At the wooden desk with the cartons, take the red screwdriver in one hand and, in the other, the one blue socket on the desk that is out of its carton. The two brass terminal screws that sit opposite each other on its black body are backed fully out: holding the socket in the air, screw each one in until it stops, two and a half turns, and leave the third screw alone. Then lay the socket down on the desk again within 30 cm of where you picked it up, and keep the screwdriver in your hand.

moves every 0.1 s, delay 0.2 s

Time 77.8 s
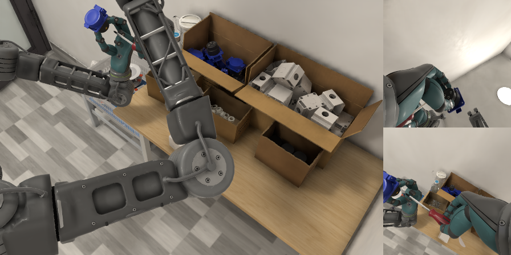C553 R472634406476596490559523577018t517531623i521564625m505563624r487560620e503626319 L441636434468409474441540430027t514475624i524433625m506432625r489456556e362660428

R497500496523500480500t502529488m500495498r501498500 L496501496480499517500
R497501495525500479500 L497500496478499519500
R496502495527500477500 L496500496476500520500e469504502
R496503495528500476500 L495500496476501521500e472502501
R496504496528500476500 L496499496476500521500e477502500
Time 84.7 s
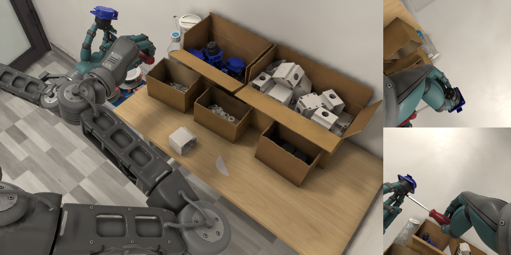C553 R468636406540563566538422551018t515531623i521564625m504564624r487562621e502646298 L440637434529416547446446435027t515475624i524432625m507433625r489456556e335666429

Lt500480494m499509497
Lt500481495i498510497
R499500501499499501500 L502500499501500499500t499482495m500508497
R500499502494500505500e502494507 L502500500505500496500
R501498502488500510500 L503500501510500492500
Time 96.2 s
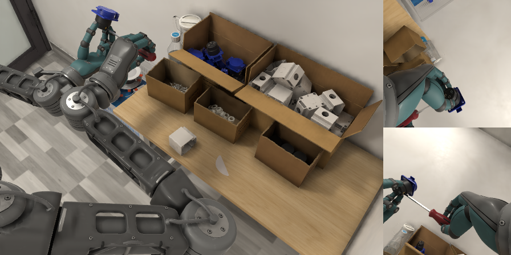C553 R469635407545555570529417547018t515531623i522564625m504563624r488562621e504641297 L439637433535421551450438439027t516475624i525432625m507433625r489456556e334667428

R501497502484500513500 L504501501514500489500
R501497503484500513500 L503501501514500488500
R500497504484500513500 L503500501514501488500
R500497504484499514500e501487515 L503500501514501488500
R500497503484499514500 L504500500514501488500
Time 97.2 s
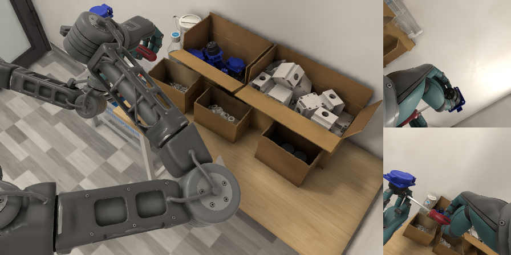C553 R469634408509596527555473579018t514531623i521564624m504564624r488563621e505630311 L440637434497400506436497423027t515475624i525433625m507433625r489456556e344666428

R500500504485500513500 L504499501514501489500
R500500504485500513500 L503499501514500489500
R500500503484500514500e496491515 L503499501514500488500t501481495m499508498
R500500503485499513500e498481513 L504498500513500489500
R500500502490499508500t505529488 L503498499508501493500
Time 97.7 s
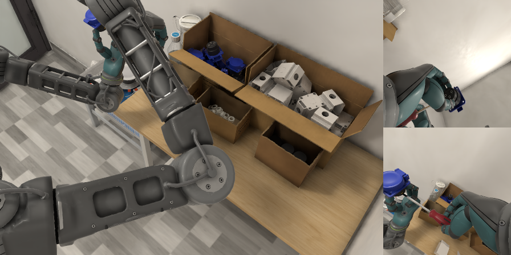C553 R469635409486599500557508582018t513531623i521564624m503564625r487563621e503628319 L440637435478404482439528426027t515475624i524433625m507433625r489456556e355663427

hold
R497501500499500501500 L500501498501500499500
Lt498482495i498509498m500506498
hold
R500499500
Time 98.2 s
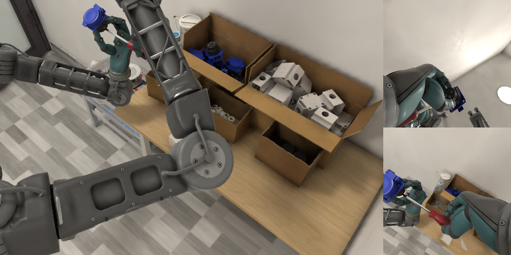C553 R469635409474596485555527579018t514531623i521564624m503564625r487563621e502623322 L440636435468410471442543431027t517475625i524433625m506434625r489456556e361661426

R505500496
R509500491501500499500 L501500498499500501500
R508499490506501495500 L500500498495500505500
R503497492512501489500 L499500497490499510500
R499499494517501485500 L497501497485499514500t502484496
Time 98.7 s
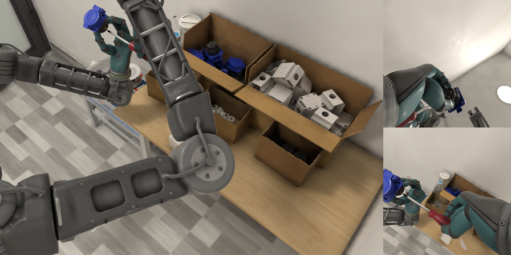C553 R471635407475596486555526579018t515531623i521564625m504564624r487562621e503623320 L441636434468410471442543430028t514475624i524433625m507432626r489456556e362662426

R497500495520500482500 L496502497482499516500
R497501495523500480500 L496502496479500517500e468507503
R497501496525500479500 L497500496478500519500
R496503495527500478500e504510471 L496499496477500520500t503484496i499508498m499508497
R496503495528500476500 L496499496476500521500
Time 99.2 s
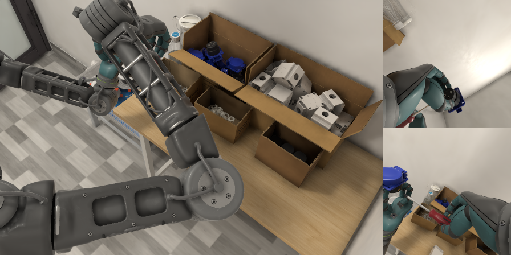C553 R472634405501599517557486581018t515531623i521564625m504564624r487562621e507626309 L440637434491400497437508423028t514475624i524433625m507432626r489456556e348665427

R496503495528500476500e501512475 L496499495476500520500
R497504496527500477500e499514479 L496498496476500520500t503482495i498509497
R498504497526500477500e496518482 L497497497477500520500e489500499
R499505498526500477500e494522486 L497496497477500520500
R499505499527500477500e493522490 L497496497477500519500t502479493i499511497m500510496
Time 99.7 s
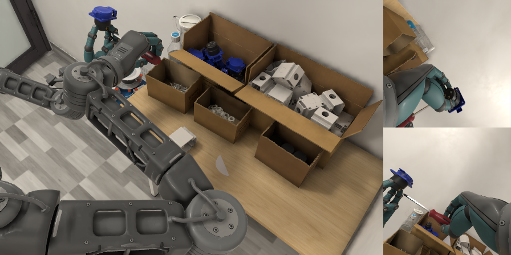C553 R472635404537572559540430559018t515531623i521564625m504564624r487562621e507632296 L440637433525411538444454431028t515475624i524432625m506433625r489456556e334668426

R500505499528500476500e493521494 L498496497476500520500t502476493i499513497m500511496
R500505500528499476500e493517500 L499496498476500520500t502475492i498514496
R500506501527499477500e493515506 L499495498476500520500m500512495
R501506501526500478500e493514512 L499495498478500519500m500511496
R501506500525500479500e493512516 L500495499479500518500t501477493i499513497
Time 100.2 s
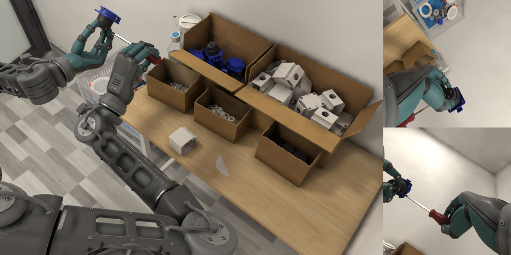C553 R472636404556518581505402518018t515531623i521564625m504564624r487562621e504643291 L439636433551448569468414459027t516474624i524432625m506433625r489456556e337669426

R499506501522499481500e494509519 L500496499481500516500
R497505503519499484500 L500496499484500514500
R496503503514500488500 L500497500488500511500t501479494i498511497m500510497
R497501502508500494500 L500498501493500505500t502480494m500509497
L500500500t502481495i498510497
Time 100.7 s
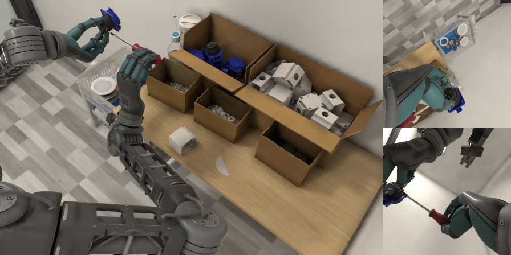C553 R472637405552465578471407478018t515531623i521564625m504564624r487562621e501649299 L439636432560493579497400493027t515475624i524433626m506433625r489456556e352668424

Lt502482495i498509497m500508497
Lt502483495
R501499501
R500498503 Lt502480494i499511497m499510496
R499497504 Lt502476493i499513497m499511496
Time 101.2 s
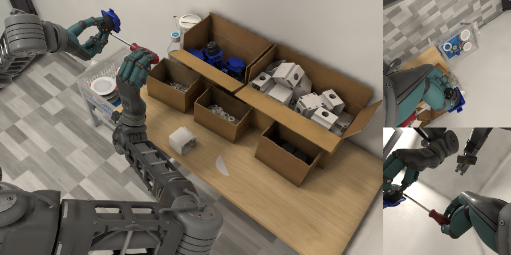C553 R471637405550457575466411471018t515531623i521564625m504564624r487562621e499650302 L439636432561500579501400500027t515475624i523432625m507432625r489456556e355667424

Lt502474492m499512496
hold
Lt502476492i498513496
L500500500500500501500t502478493m500511495
Lt502480494i498512497m500510496
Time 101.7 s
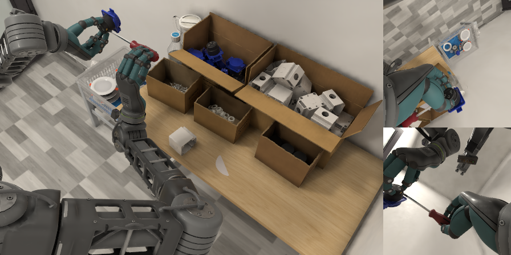C553 R471636406550457575466411471018t515531623i521564625m504564624r487562621e499650303 L439636432561500580501400499027t515474624i524432626m506432625r489456556e355667424

Li498511497
Lm500509497
R498501501 Lt502480495
R497502502
R495501504
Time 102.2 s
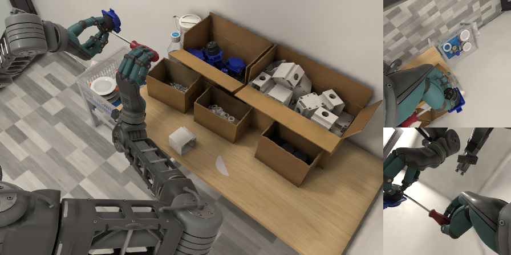C553 R471636406550457575466411471018t515531623i521564625m504564624r487562621e499650303 L439636432561501580502400499027t515475624i524432625m506433625r489456556e355667424

R495500504
Lt502481495i498510497m500508497
R498500502 Lt500482495
R498500501500500499500
hold
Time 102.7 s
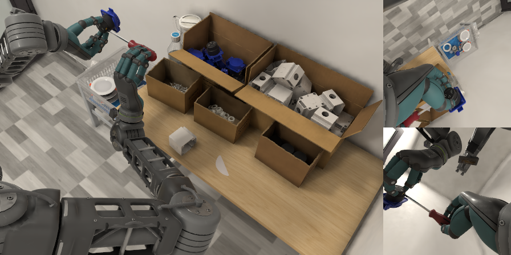C553 R469637407550457575466411471018t515531623i521564624m504564624r487562621e499650304 L439636433560501580502400499027t517475624i524432625m506433625r489456556e355667424

Lt499480494i499511497
R499499501498500502500 L501500499501500498500
R497498501493500506500 L501501499505500495500
R496497501489500509500 L501502499509501492500
R496497501488500510500 L501503498511501491500
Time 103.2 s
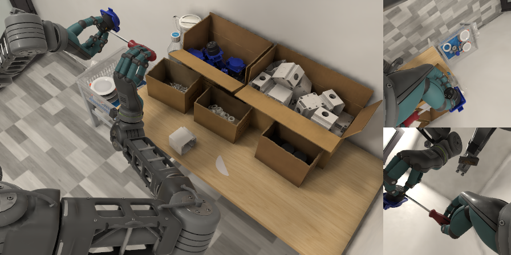C553 R469637408551457575466410472018t515531623i521564624m504564624r487562621e498651304 L439636433560500580501400499027t516475624i524432625m506433625r489456556e355667424

R498497501488499510500 L501503498511501490500
R498497500487499510500t504530487m501492497e504494491 L502502498511501490500
R498497500487499511500 L502502498511501491500
R498497500487500511500 L502502499511501491500
R497497501489500509500 L502503499510501492500
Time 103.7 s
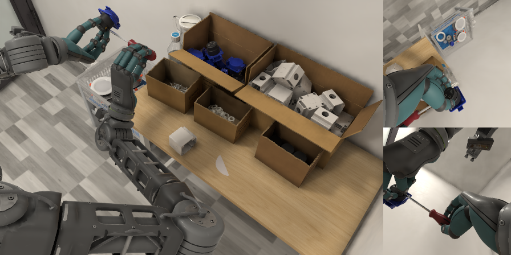C553 R469636408556482581482402491018t514531623i521564624m504563624r487562621e500649299 L439636433558477578486403482027t516475624i524432625m506433625r489456556e345668426

R497498501493499505500 L502502498506501495500
L502500498
hold
hold
R506500494 L501500498
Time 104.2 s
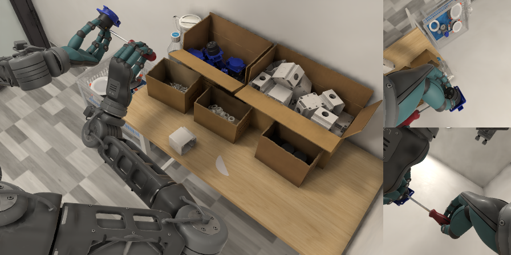C553 R468636408557501582494400505018t514531623i521564624m504563624r487562621e501648296 L439636433555462574477408470027t517475624i524432625m506433625r489456556e340668426

R515500486
R526500478e509484469 L501500498499501500500
R532500474e509479464 L501499500497500499500t501479494i498512497m500510497
R534499472 L501499500491498492500
R534499471 L502499499484495485500
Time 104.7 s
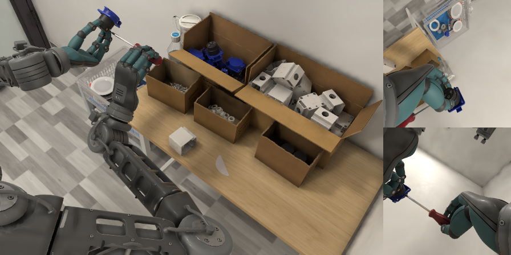C553 R474636403556501583494400505018t515531623i522564625m504563624r487562621e503645289 L440636432556462573476407470027t514474624i524432625m506432625r489456556e340668426

R534500470500501500500 L503498497479492482500
R535500471 L503497497478491481500t503480494i498511497
R535500472 L503497498477490480500
R534500472 L502497499477489480500t503481494
R534500471 L502496499477489480500
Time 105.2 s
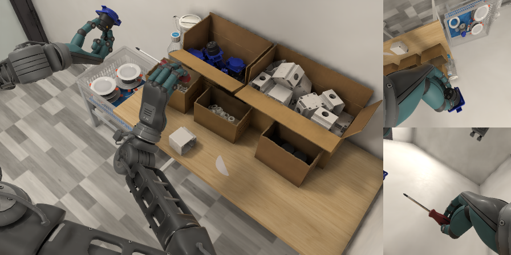C553 R492636388556501583494400506018t515531623i522564625m504563624r487562621e504634268 L440636432540473587456411493027t514474624i524432625m507432625r489456556e347673419

R534500471 L503496499478489480500
R534500471 L503496500478488481500t502479494
R531500474 L502495501478488481500t503478494i498512497m499511496
R520499483 L502495501478488481500
L502496501477487482500e523499482
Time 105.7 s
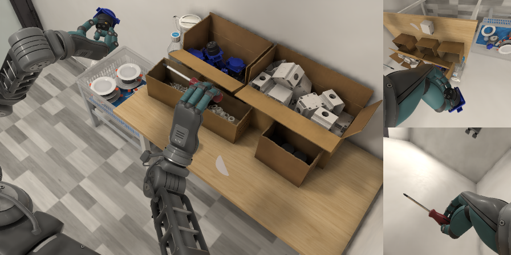C553 R509636373556501583494400505018t515531623i522564625m504563624r487562621e500623251 L440635432516501599427433513027t515474624i524432625m507432625r489456556e359679406

R500500500 L501496501478486483500e519492498
L501495502478486482500e515490506
L502496502478485482500e511489510
L504498501478485483500t501479494i499512497m500510496e509488513
L507502500479484483500e505488515
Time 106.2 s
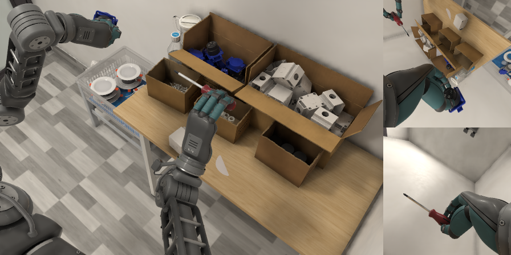C553 R514636369556501583494400505018t515531623i522564625m504563624r487562621e499620247 L440634433499538593406467513027t516474624i523432625m506433625r489456556e369677401

L510506499479484483500e503491514
L513509497479483483500e501492512
L515511495479483483500e500493511
L517513494479482483500t501480494i498511497e499494510
L517514495480482483500e498495510
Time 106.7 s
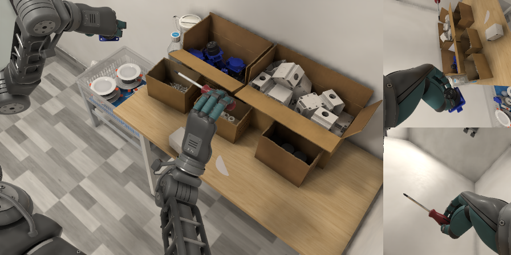C553 R514636369556501583494400505018t515531623i522564625m504563624r487562621e499620247 L444637431492571570400498491027t515475624i524432625m506433625r489456556e372672407

L517514495480481483500e496496509
L516514495481481483500e495496509
L514514495481481483500e494496510
L511512497481480483500e493497511
L507509498481480483500e491496511
